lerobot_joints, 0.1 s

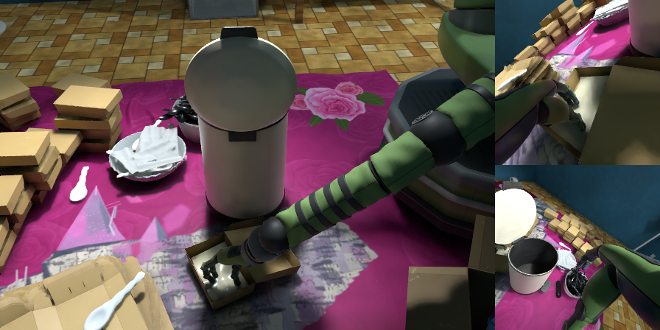R joints -79 32 -81 125 39 15 -31, 550 -182 599, 0 0 -100, 100 0 0, 118, tips 15 -28 141, 23 110 144, 6 110 144. L joints 29 104 27 27 -26 19 -46, 790 325 24, -2 1 -100, -94 33 2, 47, tips 17 -41 146, 23 -102 143, 6 -105 144. Torso joints 15. Camera 790 982 973, -4 -76 -65, -100 7 -2
{"right_j1.pos": -79.2, "right_j2.pos": 32.4, "right_j3.pos": -80.5, "right_j4.pos": 125.1, "right_j5.pos": 39.1, "right_j6.pos": 14.8, "right_j7.pos": -30.7, "right_grip.pos": 100, "right_thumb_x.pos": 15.1, "right_thumb_y.pos": -27.7, "right_thumb_z.pos": 140.8, "right_index_x.pos": 23.2, "right_index_y.pos": 110.2, "right_index_z.pos": 143.8, "right_middle_x.pos": 6.2, "right_middle_y.pos": 110.4, "right_middle_z.pos": 143.8, "left_j1.pos": 28.9, "left_j2.pos": 103.9, "left_j3.pos": 26.5, "left_j4.pos": 26.6, "left_j5.pos": -25.6, "left_j6.pos": 19.5, "left_j7.pos": -46.1, "left_grip.pos": 40, "left_thumb_x.pos": 17.3, "left_thumb_y.pos": -41.4, "left_thumb_z.pos": 145.6, "left_index_x.pos": 22.9, "left_index_y.pos": -101.7, "left_index_z.pos": 143.1, "left_middle_x.pos": 6.1, "left_middle_y.pos": -104.5, "left_middle_z.pos": 143.9, "t1.pos": 15.1}

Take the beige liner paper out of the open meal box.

{"right_j1.pos": -79.2, "right_j2.pos": 32.4, "right_j3.pos": -80.5, "right_j4.pos": 125.1, "right_j5.pos": 39.1, "right_j6.pos": 14.8, "right_j7.pos": -30.7, "right_grip.pos": 100, "right_thumb_x.pos": 15.1, "right_thumb_y.pos": -27.7, "right_thumb_z.pos": 140.8, "right_index_x.pos": 23.2, "right_index_y.pos": 110.1, "right_index_z.pos": 143.8, "right_middle_x.pos": 6.2, "right_middle_y.pos": 110.4, "right_middle_z.pos": 143.8, "left_j1.pos": 29.0, "left_j2.pos": 103.9, "left_j3.pos": 26.6, "left_j4.pos": 26.5, "left_j5.pos": -25.6, "left_j6.pos": 19.5, "left_j7.pos": -46.1, "left_grip.pos": 46, "left_thumb_x.pos": 17.0, "left_thumb_y.pos": -38.3, "left_thumb_z.pos": 145.8, "left_index_x.pos": 22.9, "left_index_y.pos": -106.9, "left_index_z.pos": 144.2, "left_middle_x.pos": 6.1, "left_middle_y.pos": -110.2, "left_middle_z.pos": 144.0, "t1.pos": 15.0}
